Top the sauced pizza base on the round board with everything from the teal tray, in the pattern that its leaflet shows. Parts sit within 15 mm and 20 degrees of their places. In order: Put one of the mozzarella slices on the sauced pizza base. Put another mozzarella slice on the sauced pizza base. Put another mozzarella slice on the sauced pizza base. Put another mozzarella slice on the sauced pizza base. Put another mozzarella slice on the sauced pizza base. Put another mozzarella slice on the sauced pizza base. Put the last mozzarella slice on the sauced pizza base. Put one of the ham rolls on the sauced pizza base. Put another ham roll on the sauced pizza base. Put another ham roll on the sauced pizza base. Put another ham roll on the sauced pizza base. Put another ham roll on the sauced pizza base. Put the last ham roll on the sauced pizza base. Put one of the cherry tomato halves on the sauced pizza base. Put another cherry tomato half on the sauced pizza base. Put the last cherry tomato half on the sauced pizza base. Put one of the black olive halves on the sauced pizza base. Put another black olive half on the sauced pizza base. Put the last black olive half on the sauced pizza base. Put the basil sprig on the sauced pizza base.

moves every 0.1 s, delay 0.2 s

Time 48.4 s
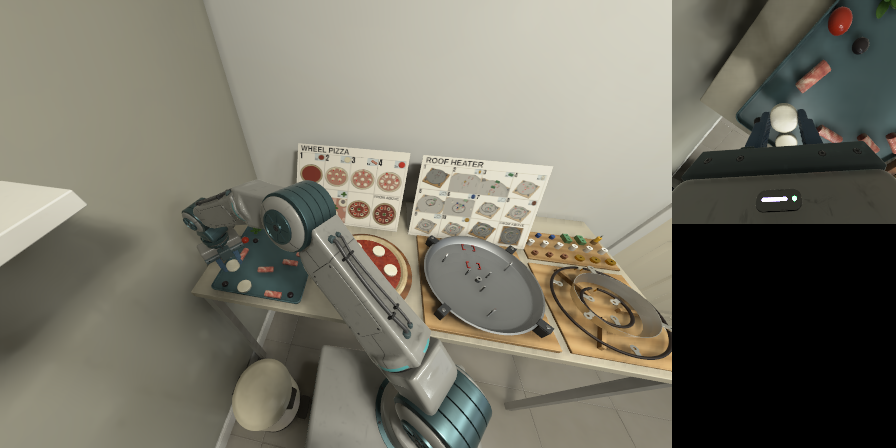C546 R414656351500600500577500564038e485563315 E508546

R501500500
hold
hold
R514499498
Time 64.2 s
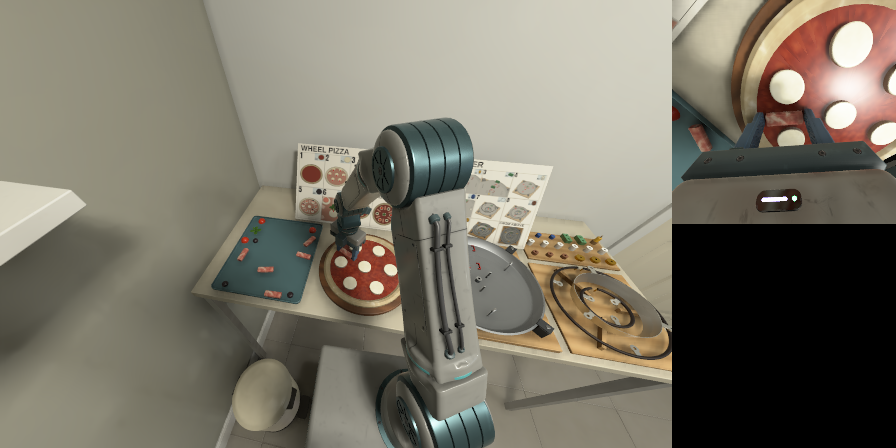C546 R507661367500600500577500436057e525537312 E508546

R492478498500497500500
R477477495500493500500
R461485492500489500508e493497492
R451492491500486500500e488501497
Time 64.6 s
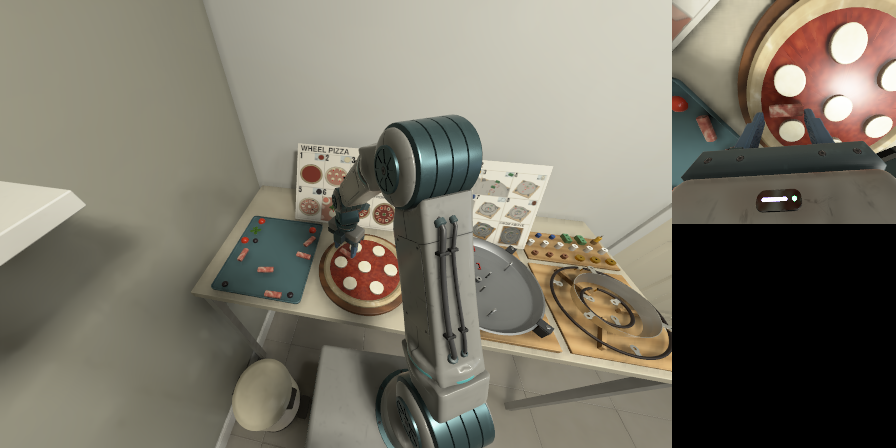C546 R505655367500600500579500438057e525535309 E508546

R449495491500486500500
R450498490500486500500
R449501490500487500500
R450502490500487500500
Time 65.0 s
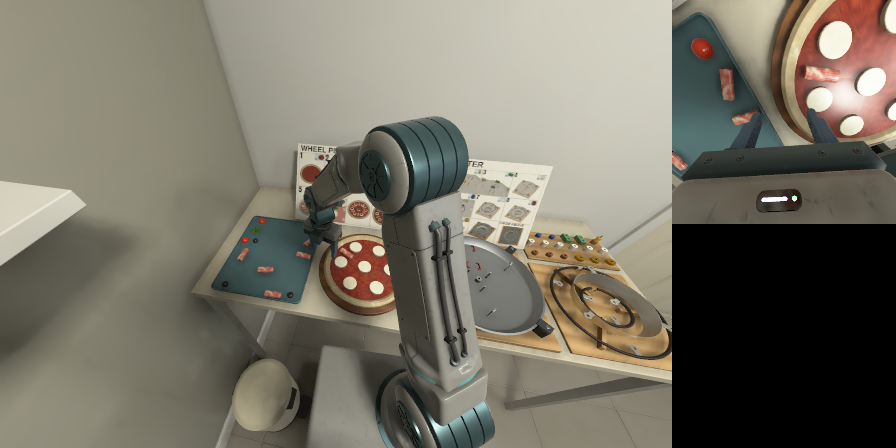C546 R485652363500600500589500455065e520535307 E508546

R449502490500486501500
R449502490500486501500
R449502490500487500500
R450502490500487500500
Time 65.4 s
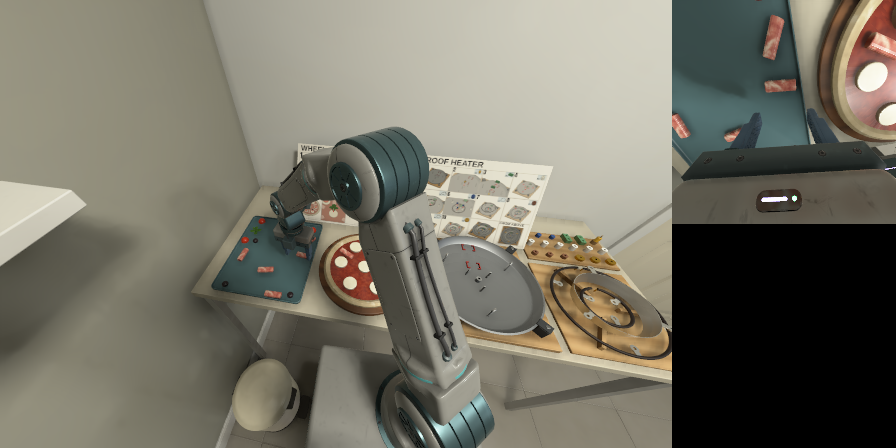C546 R464653358500600500596500473065e512539308 E508546

R452502490500486500500
R460501492500486500500
R470501495500488501500
R484500497500492501500
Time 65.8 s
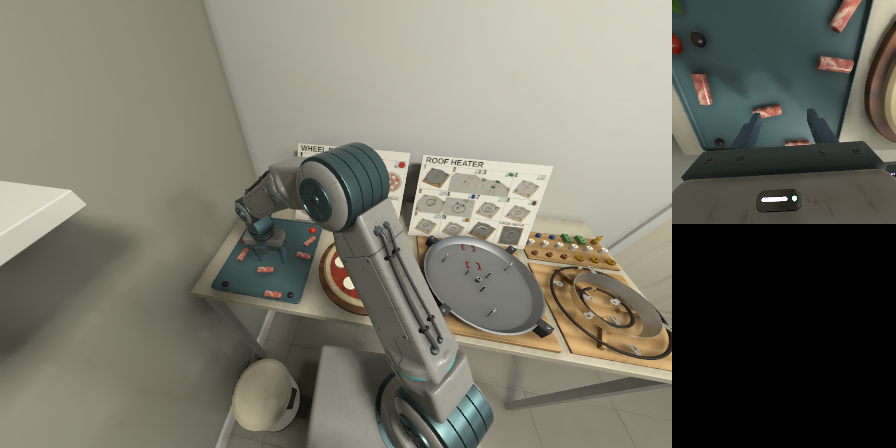C546 R444653354501600500600500492065e502544309 E508546

hold
hold
hold
hold
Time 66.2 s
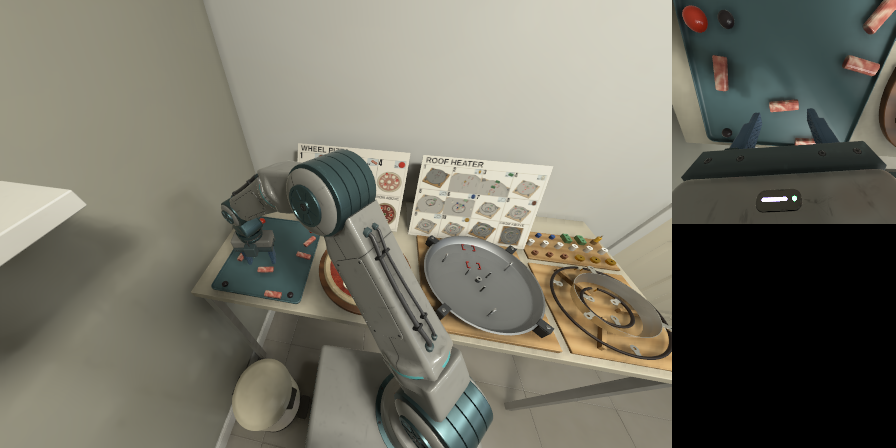C546 R438653353500600500600500502065e498547310 E508546

hold
R500510500
R500520499
R500526499
R500524500500499500500
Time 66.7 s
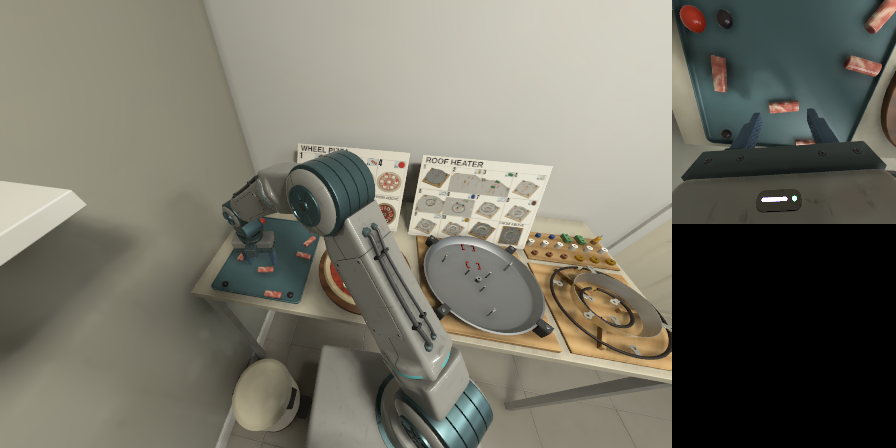C546 R438656353500600500600500502065e497548311 E508546

R501518500
R500512499
R500505499
hold
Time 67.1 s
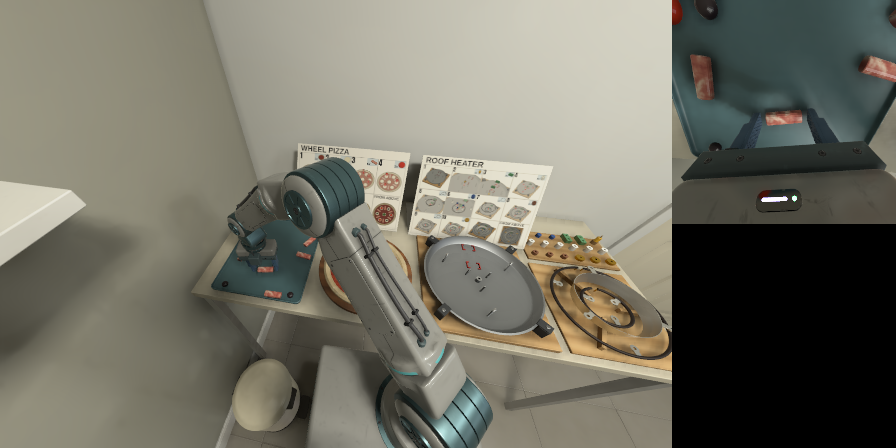C546 R438665353500600500600500502065e495552313 E508546

hold
R500500500500500500481
hold
hold
hold
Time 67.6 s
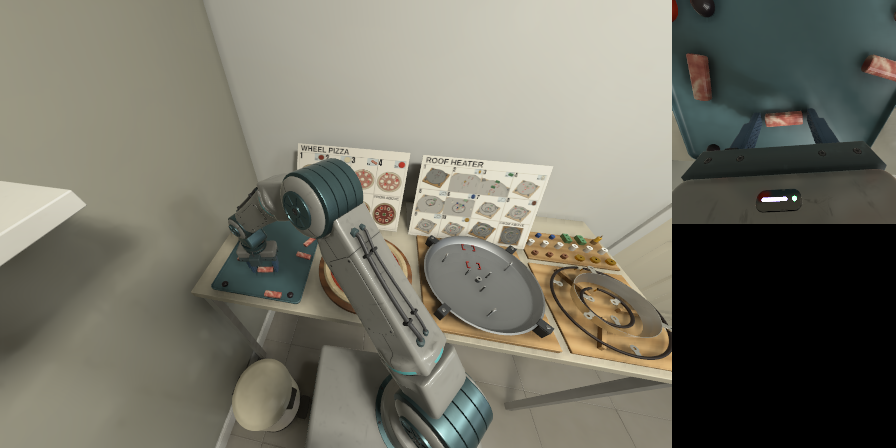C546 R438666353500600500600500502065e494552313 E508546

R501492500
R501479500
R504472500
R510475500
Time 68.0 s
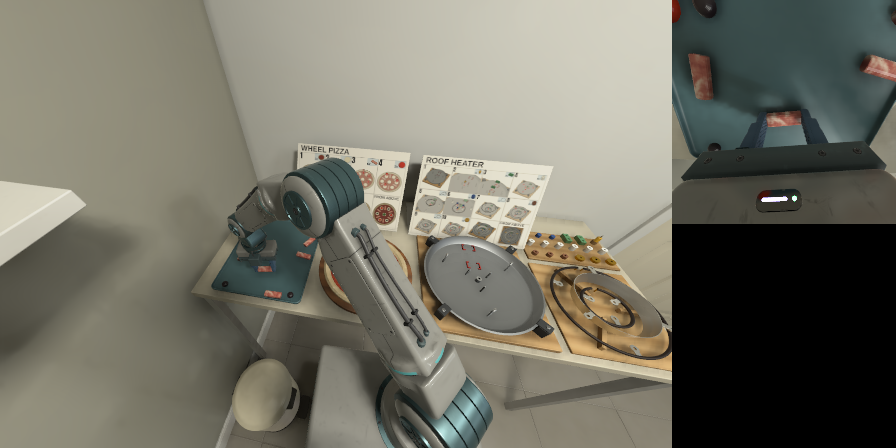C546 R438664353500600500600500503047e495552313 E508546

R512483501
hold
hold
hold
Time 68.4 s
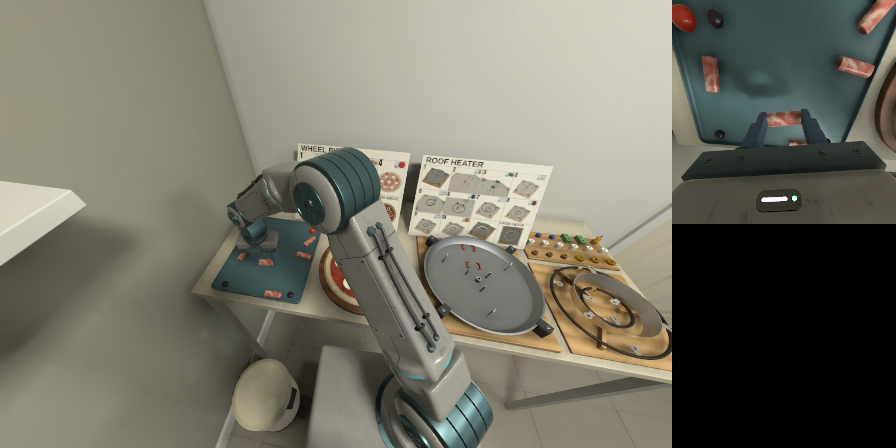C546 R441655353500600500600500502047e499546310 E508546

hold
hold
R514499501500498500500
R528498502500496500500
R543496503500496500500
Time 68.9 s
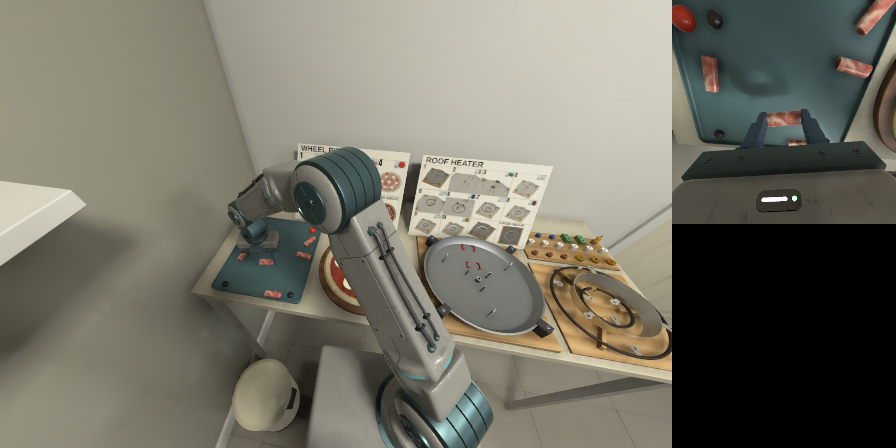C546 R442655353500600500600500503047e499546310 E508546

R550496504499496500500
R554496504499496500500
R555496504500495500500
R555496503500495500500
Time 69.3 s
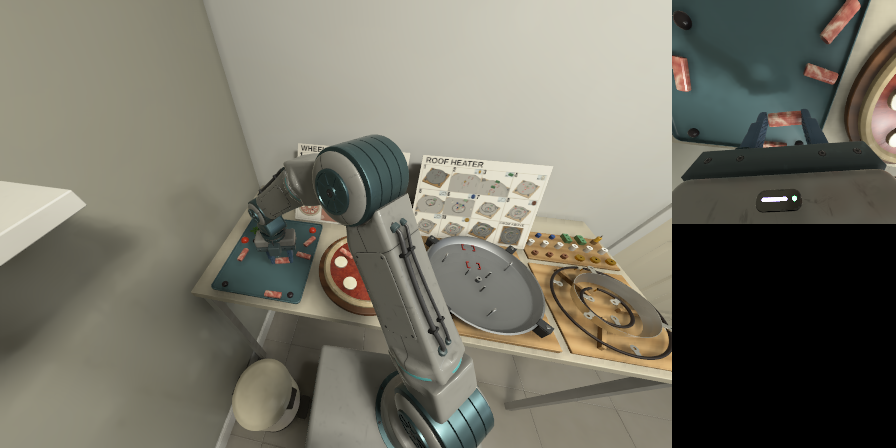C546 R457654354500600500600500508047e509541309 E508546

R555497504500495500500
R555497504500496500500
R555497504500496500500
R554496503500496500500
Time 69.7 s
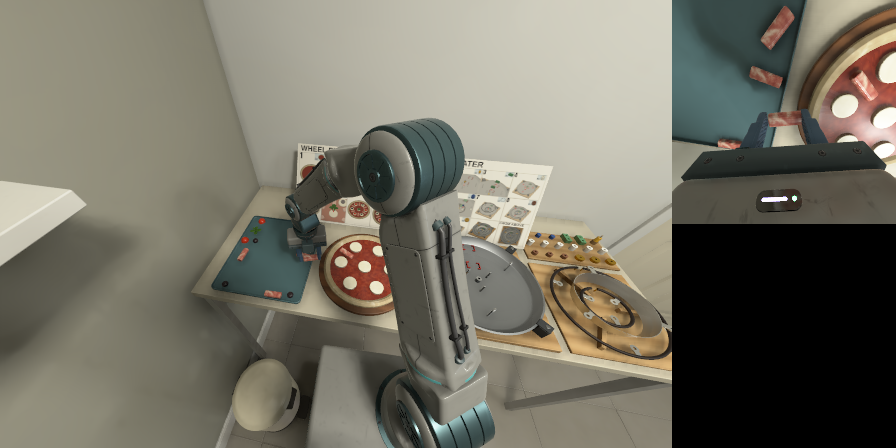C546 R477652356500600500599500514047e521535307 E508546

R554496504500495500500
R555497504499495499500
R555497504499496499500
R555498504500496500500
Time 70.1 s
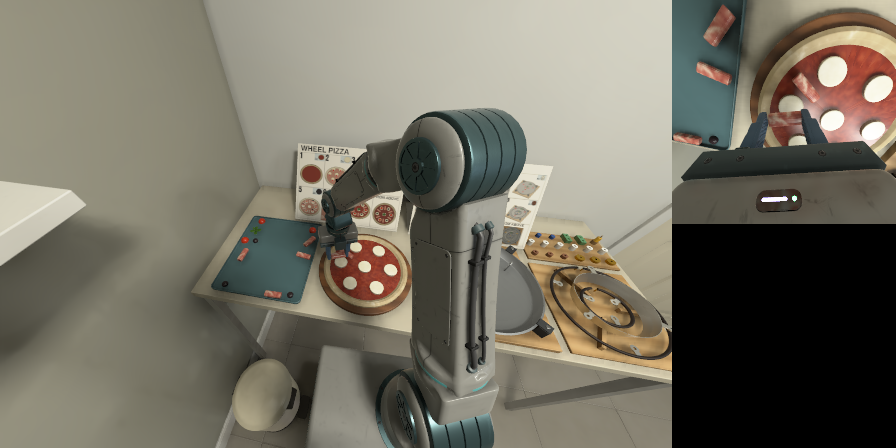C546 R502651358499600500598501521047e532531303 E508546

R554500504500496500500
R554505503500495500500
R550511503500495500500
R537518502500496500500
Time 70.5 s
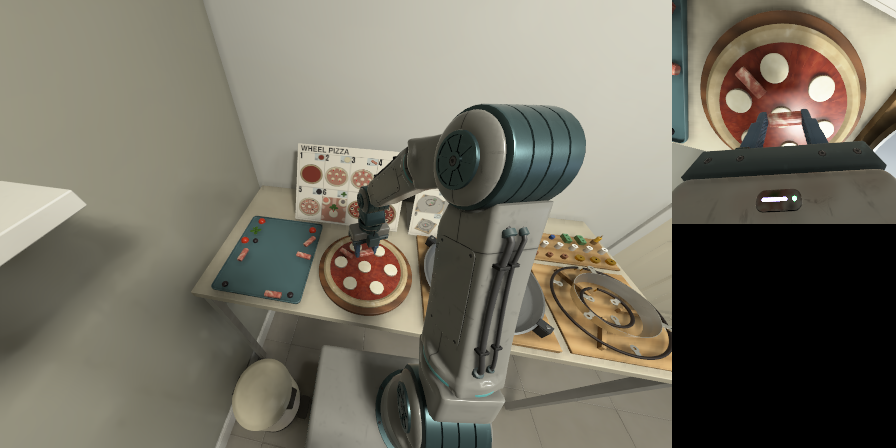C546 R525650360500600500596500528047e541529301 E508546

R522523501500496499500
R509521501
R503515500500499500510
R500507500
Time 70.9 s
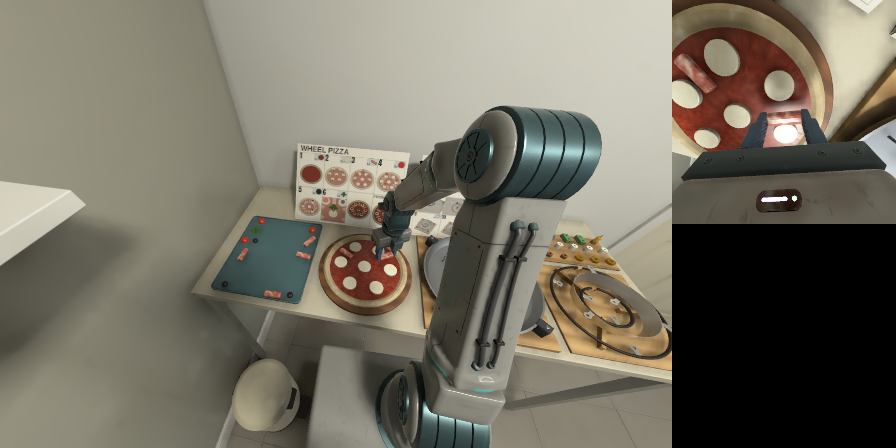C546 R541657361500600500594500534047e548532305 E508546

hold
hold
hold
hold
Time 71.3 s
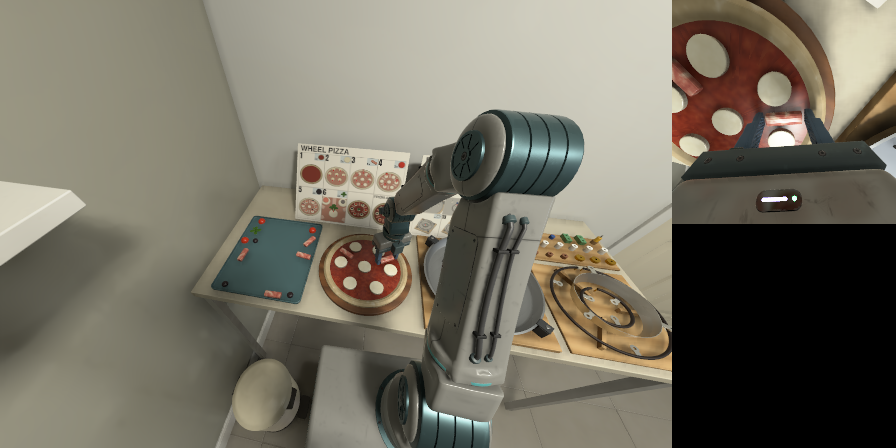C546 R542661362500600500594500535057e549534308 E508546

R497489501500499500500
R492478503500498500500
R477477508500495500500
R461485513500491500508
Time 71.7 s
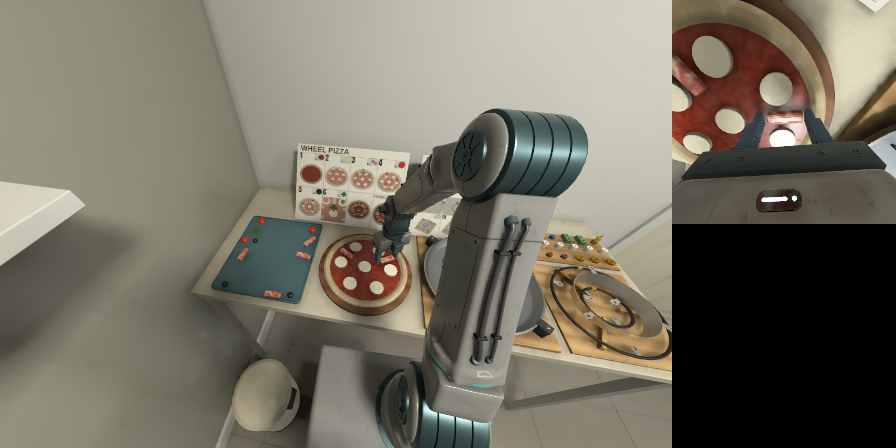C546 R541658362500600500593500536057e548533307 E508546

R451492518500489500500
R449496518500490500500
R450499517500490500500
R449500517500490500500
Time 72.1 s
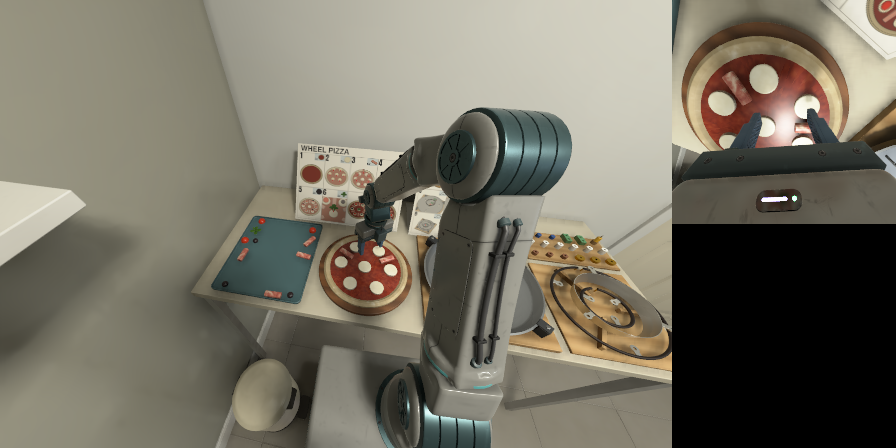C546 R525652367500600500588500547065e544532306 E508546

R449501518500490500500
R450502517500490500500
R450502517501490500500
R450502517501490500500
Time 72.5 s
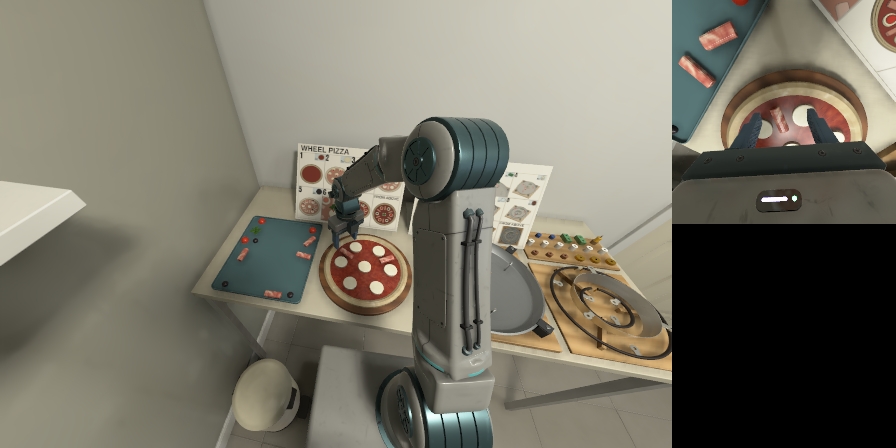C546 R506652373500600499582500557065e535537314 E508546

R450502518500490500500
R452502517500489501500
R459502514500489501500
R470501510501491500500
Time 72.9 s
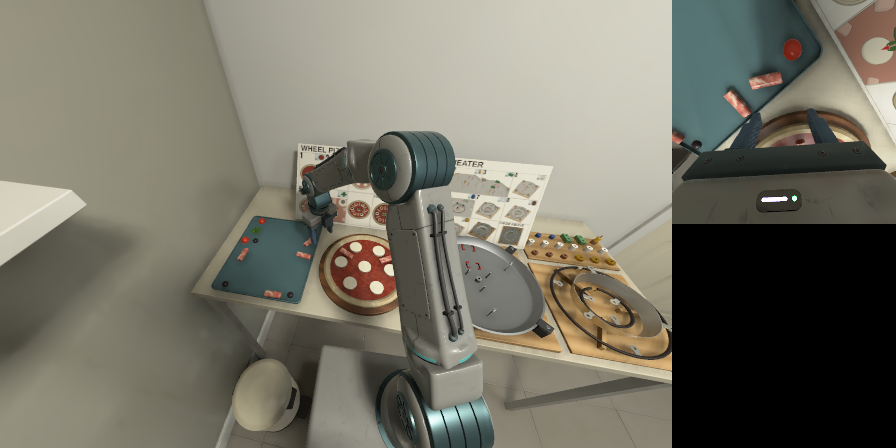C546 R483653381501600499571500570065e526545321 E508546

R484500506501494500500
Re501503503
hold
hold
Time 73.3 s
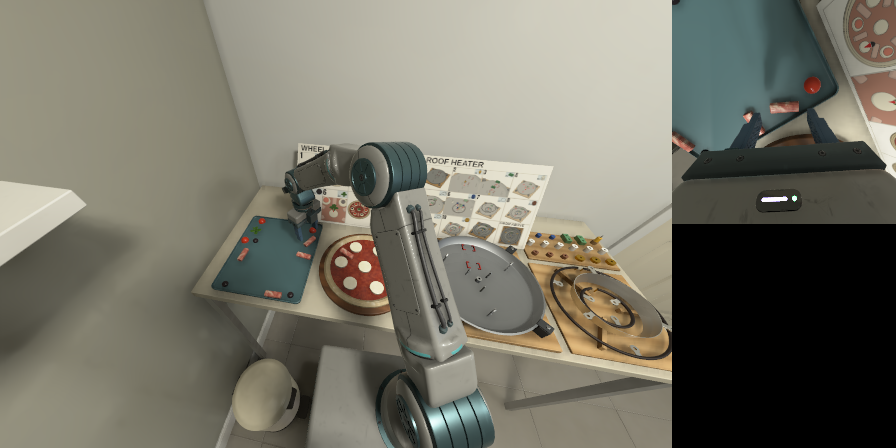C546 R472653385501600500563500578065e520551326 E508546

R499510501
R499520501
R500526501
R500524500
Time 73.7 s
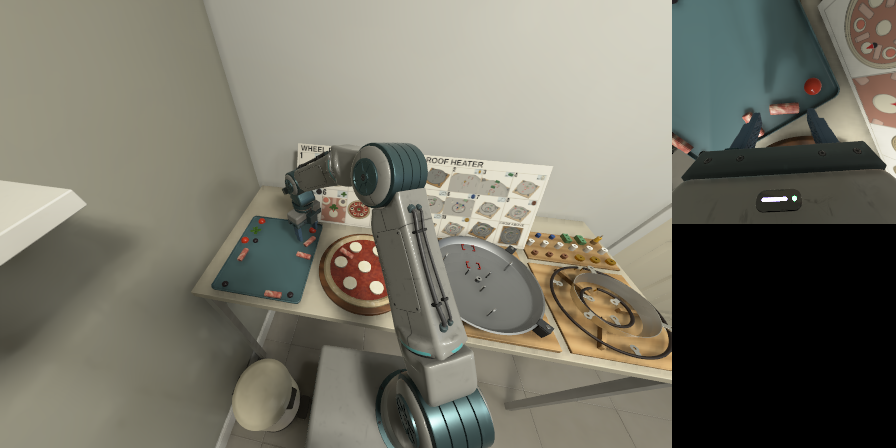C546 R472656385500600500563500578065e520551327 E508546

R500518500
R500511500
R500505500
hold
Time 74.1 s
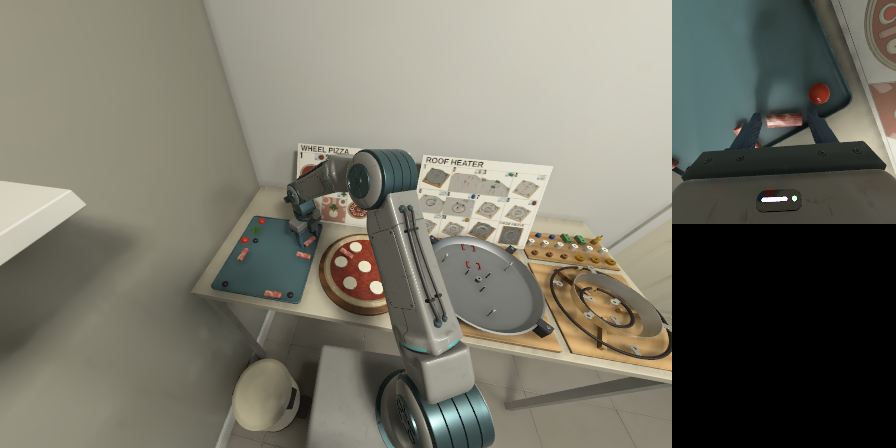C546 R471665385500600500563500578065e519556330 E508546

hold
R501500500500500500481
hold
hold
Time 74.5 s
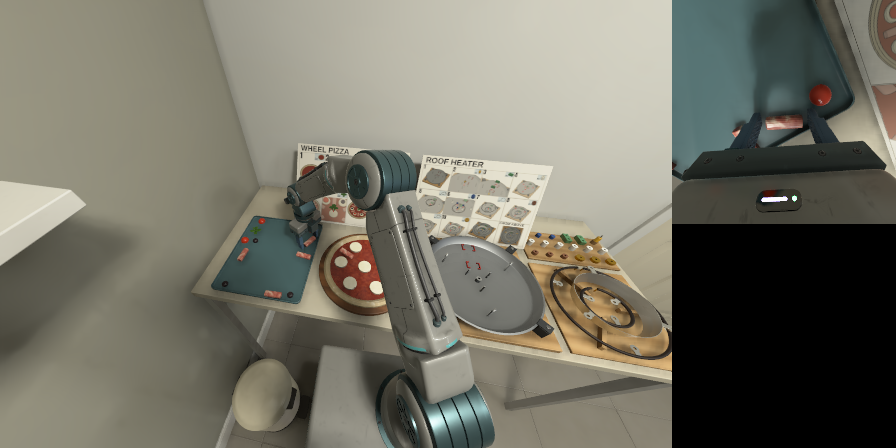C546 R471666385500600500563500578064e518556331 E508546

hold
R500497500
R500486500
R501474500
R507472499
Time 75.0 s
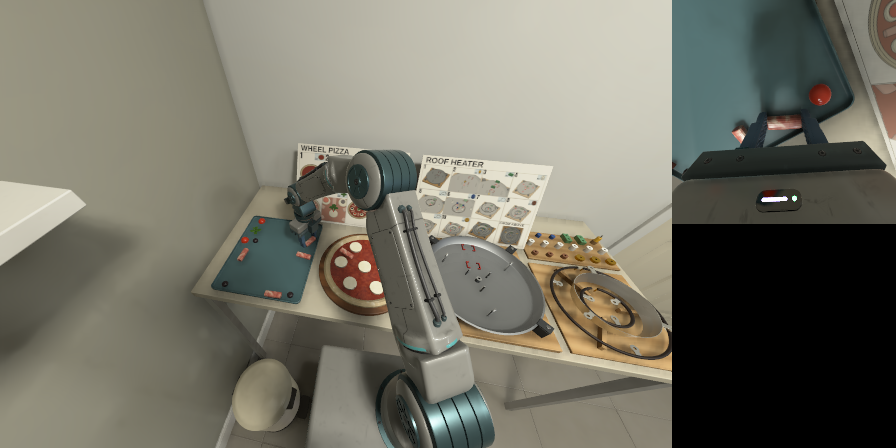C546 R472665385500600500563500578047e518556330 E508546

R512478498
R510489498
hold
R500500499
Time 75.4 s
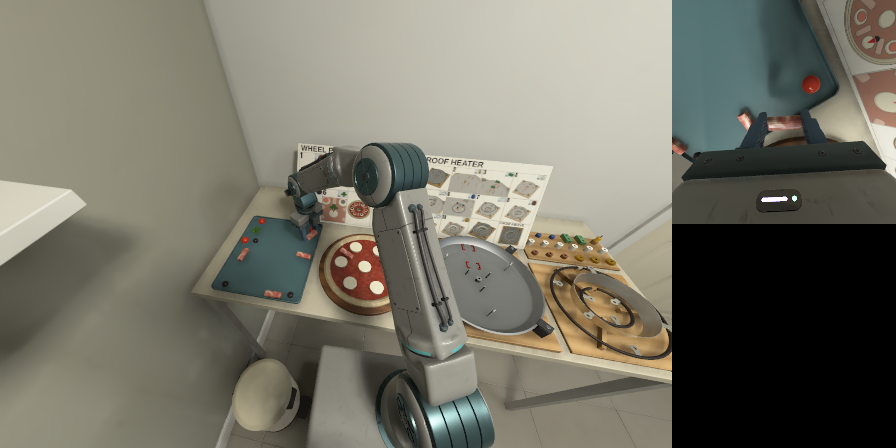C546 R473656385500600500563500578047e521551327 E508546

hold
hold
hold
R512498498500496500500
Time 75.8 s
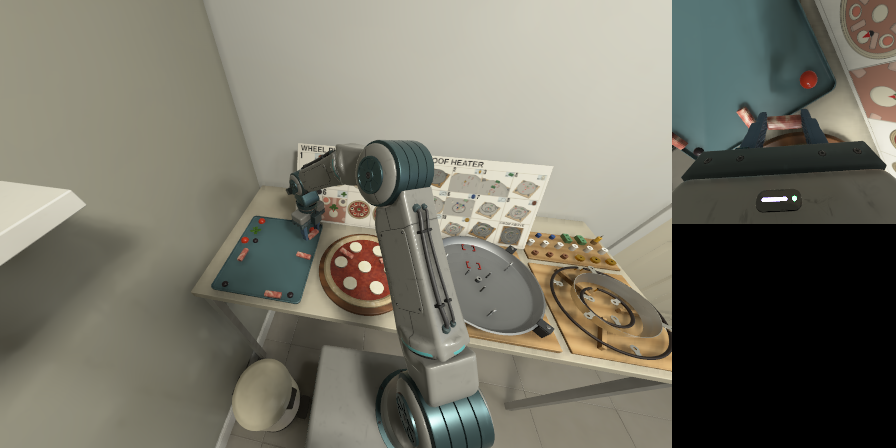C546 R475654384500600500563500578047e522550326 E508546

R525496495500491500500
R539493492500488501500
R546492490499488501500
R550491490500488500500
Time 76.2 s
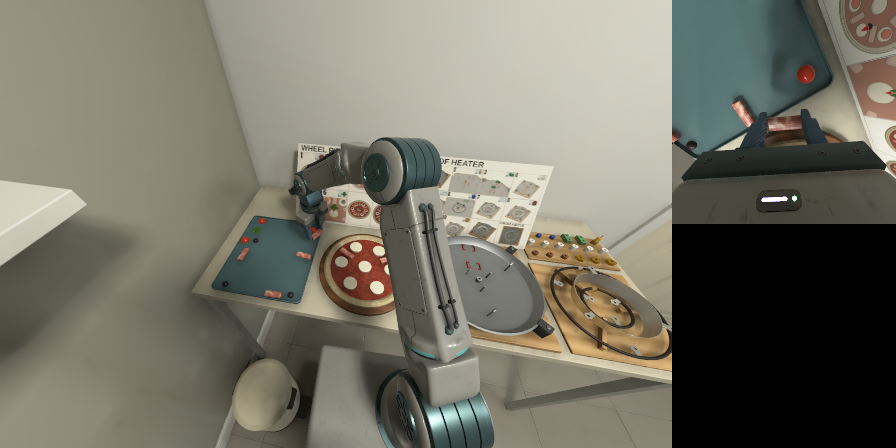C546 R480654383500600500558500581047e525548325 E508546

R551491490500488500500
R550495489500488500500
R551500489499488500500
R550506489499488500500
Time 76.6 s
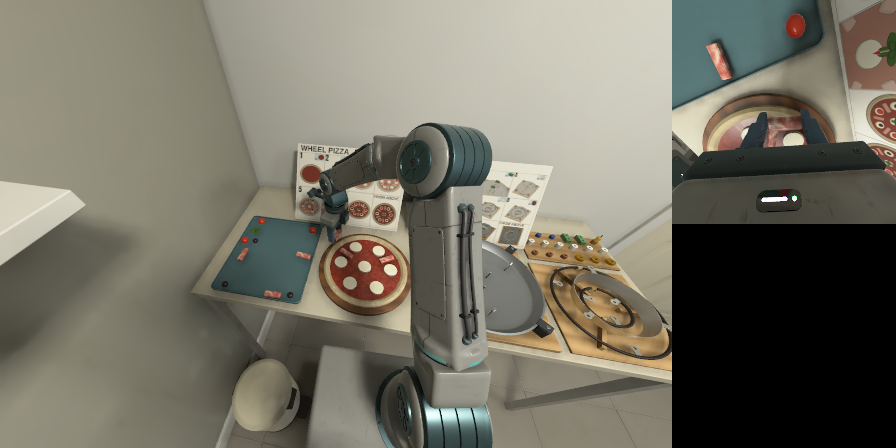C546 R497651380500600500545500589047e538541319 E508546

R546511491500488500500
R533518493500488500500
R518523496500490500500
R506521499500494500500
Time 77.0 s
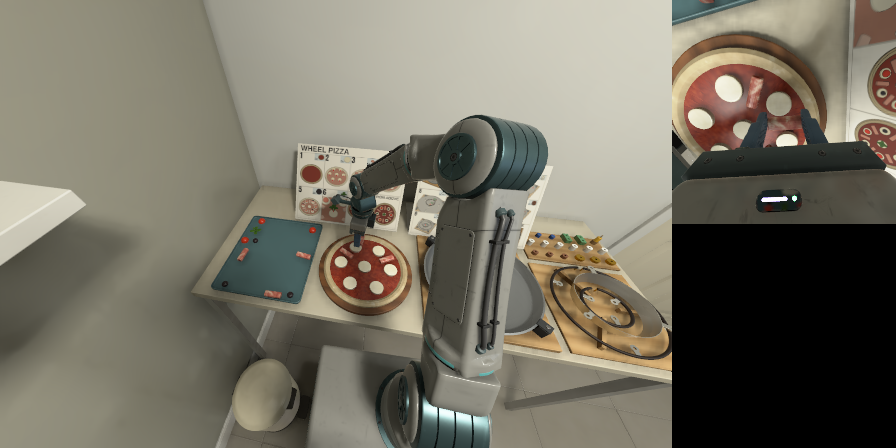C546 R520653376500600500527500596047e548538315 E508546

R502514500500498499510
R500506499
R500502500500500500500
hold
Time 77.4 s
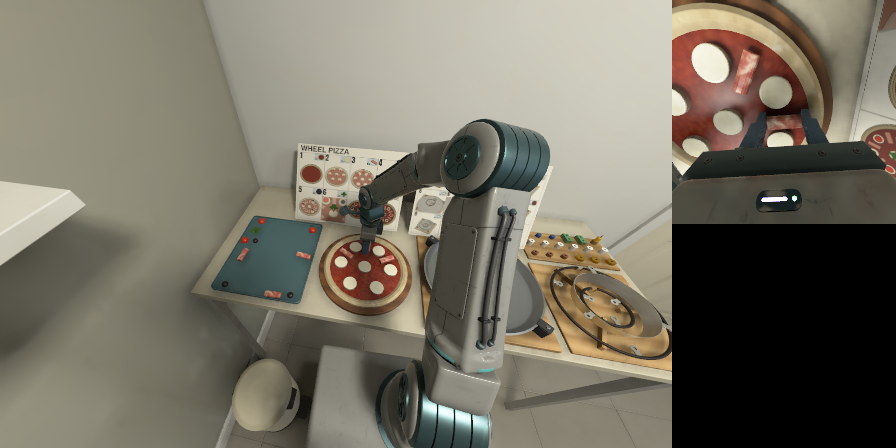C546 R525660375500600500517500599058e551540318 E508546

R500500500
hold
hold
hold
R497488500
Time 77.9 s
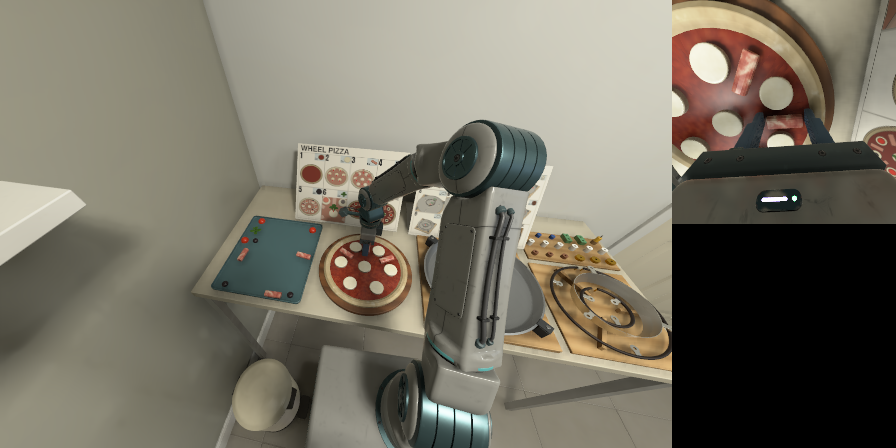C546 R525661375500600500517500599057e551541318 E508546

R490477499500501500500
R473476496500502500500
R456485494500503500476
R446492493500503500500
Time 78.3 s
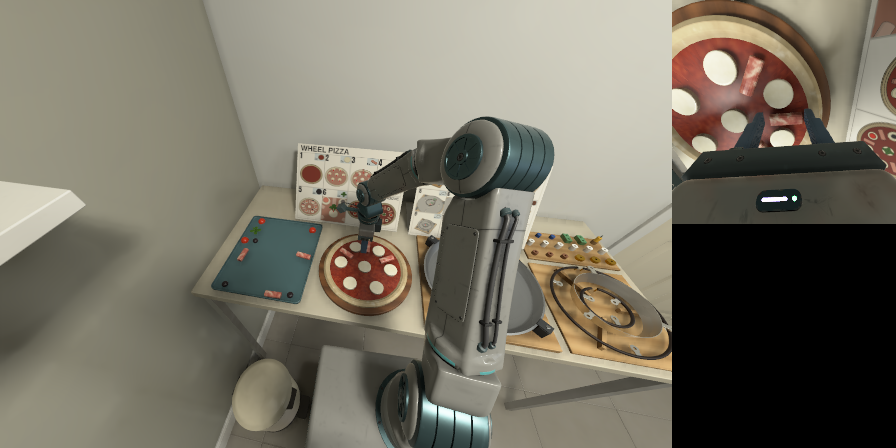C546 R522655374500600500518500598057e550539316 E508546

R445496493500504500500
R446499492500504500500
R446502493500503500500
R445503493500503500500
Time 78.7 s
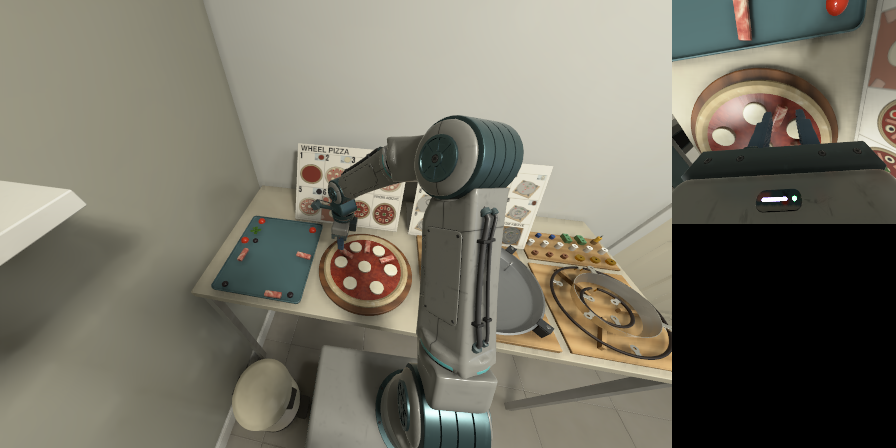C546 R500652371500600500523500597033e541538315 E508546

R447503493500503500500
R456503493500503500500
R467502495500503500500
R482501498
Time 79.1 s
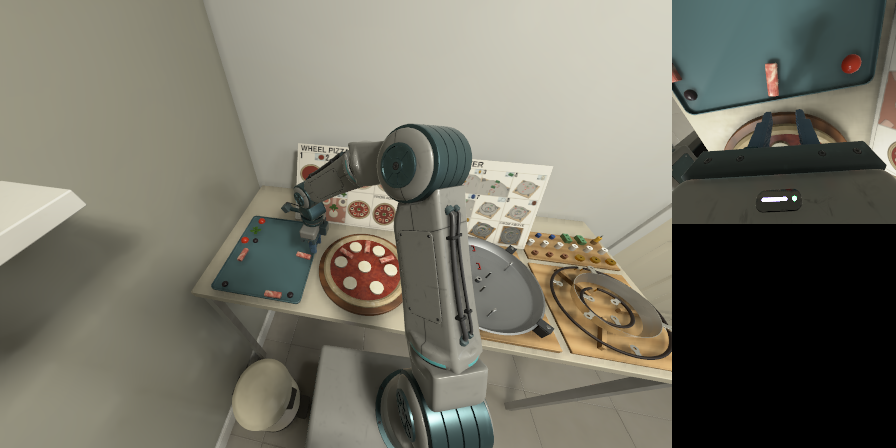C546 R478653368500600500527500596033e529541318 E508546

R494500499500501500500
hold
hold
hold
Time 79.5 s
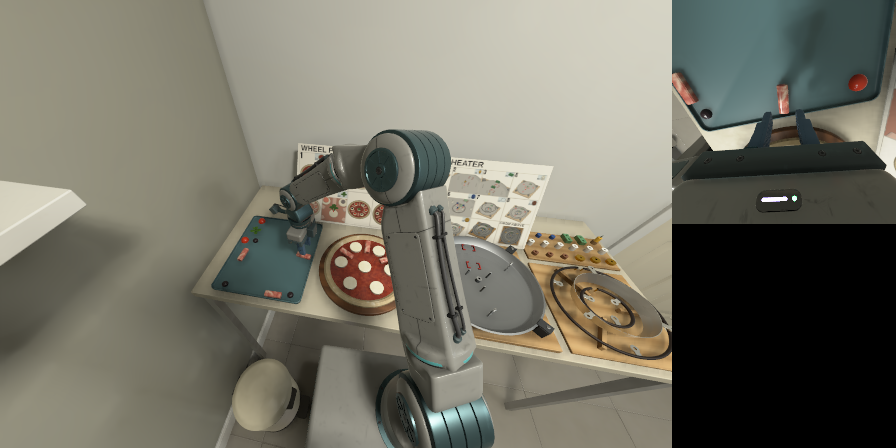C546 R472653367501600500530500596033e523543319 E508546

hold
R500510500
R500520500
R500526500500501500500
R500524499
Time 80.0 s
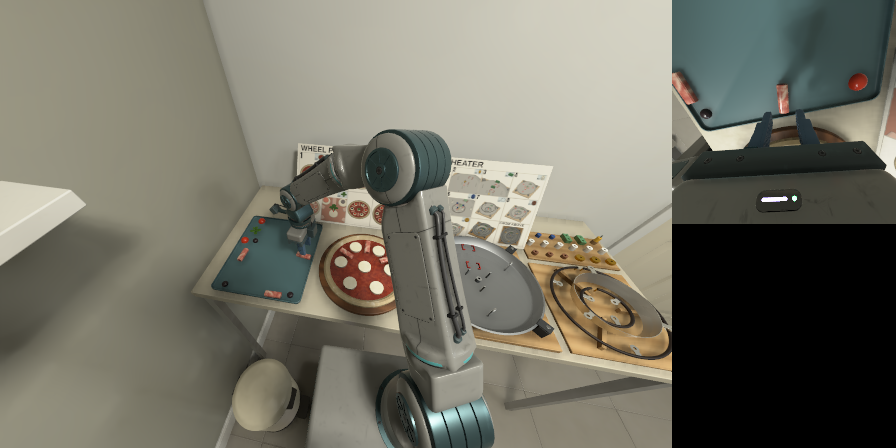C546 R472655367500600500530500595033e523543319 E508546

R500518499
R500512500
hold
hold
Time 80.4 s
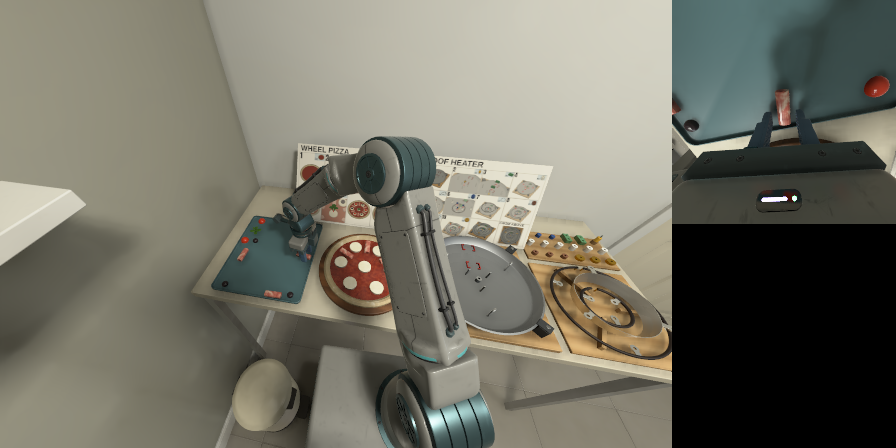C546 R472664366500600500531500595033e521547323 E508546

hold
R500500500500500500481
hold
hold
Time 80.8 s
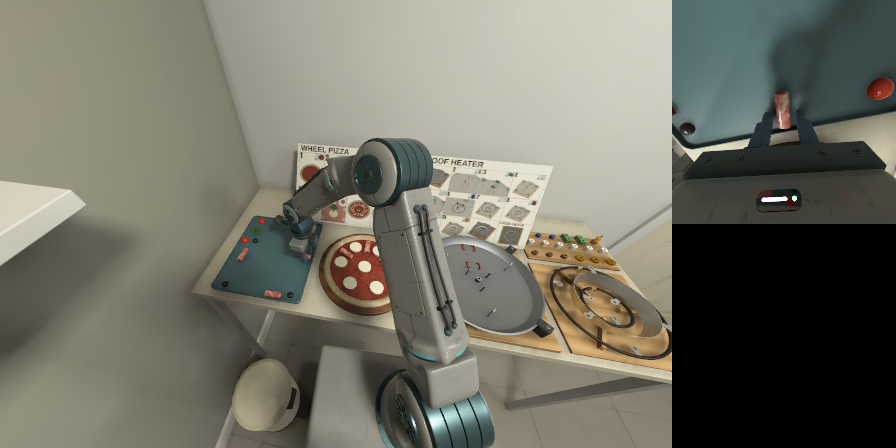C546 R472665367500600500531500595033e520548324 E508546

hold
R501493500
R501480500
R504472498
R509474496
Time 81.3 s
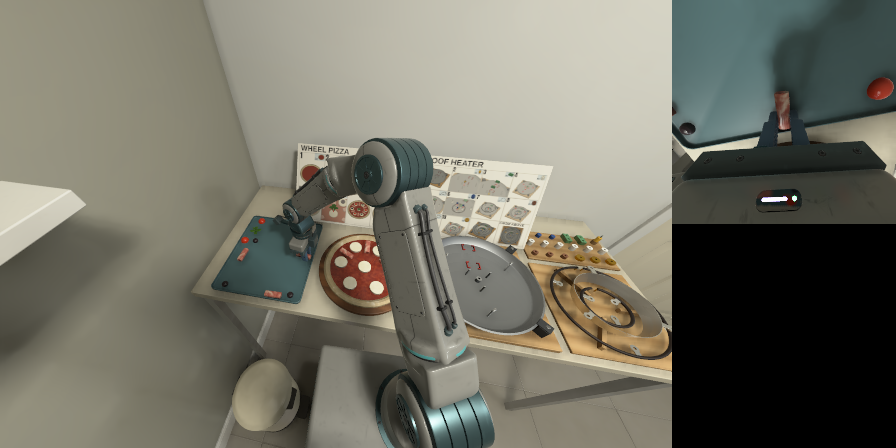C546 R472665366500600500531500595016e521548323 E508546

R510483496
R506492498
hold
hold
